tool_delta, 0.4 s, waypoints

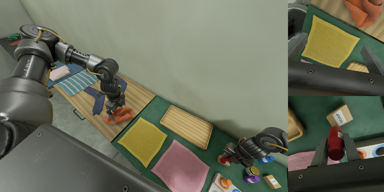R 482 713 153, 0 100 0, 70 0 -71, 30. L -154 556 377, 0 100 0, 42 0 91, 110. Base. Head 25 48. Camera 815, 0 75 67, 100 0 0

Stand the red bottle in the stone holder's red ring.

R464596497500500500498 L499500500500500500500 B500500500
